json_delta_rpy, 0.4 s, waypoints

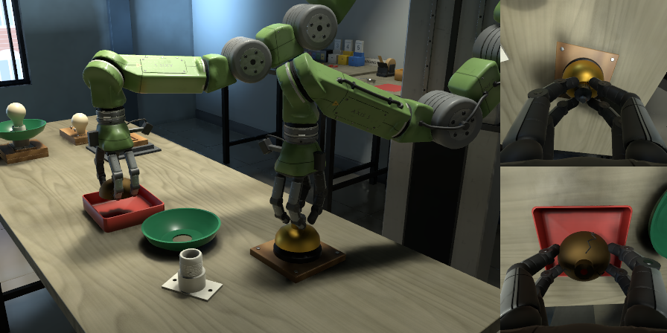R 597 -444 70, 0 0 -100, 19 98 0, 68, tips 19 -41 147, 18 43 147, -18 42 147, -18 -42 146. L 470 -29 86, -1 0 -100, -100 -3 1, 14, tips 18 15 147, 18 -15 147, -18 -15 147, -18 14 147. Base. Camera 1129 482 480, -68 -65 -33, -69 72 0

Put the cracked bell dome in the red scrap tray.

{"right": {"position": {"x": 0.0, "y": 0.0, "z": 0.3}, "grip": 0.43, "thumb": {"thumb_x": -0.6, "thumb_y": 14.0, "thumb_z": -2.0}, "index": {"index_x": 1.0, "index_y": -20.0, "index_z": -2.2}, "middle": {"middle_x": 1.0, "middle_y": -20.1, "middle_z": -3.0}, "ring": {"ring_x": 1.0, "ring_y": 20.0, "ring_z": -3.0}}, "left": {"position": {"x": 0.0, "y": 0.0, "z": 0.3}, "rotation": {"roll": -0.1, "pitch": -0.2, "yaw": -3.6}, "grip": 0.00, "thumb": {"thumb_x": 0.0, "thumb_y": -8.3, "thumb_z": 0.0}, "index": {"index_x": 0.0, "index_y": 7.8, "index_z": 0.1}, "middle": {"middle_x": 0.0, "middle_y": 7.8, "middle_z": 0.1}, "ring": {"ring_x": 0.0, "ring_y": -7.8, "ring_z": 0.1}}, "base": {"forward": 0.1, "left": 0.0, "turn_left": 0.0}}
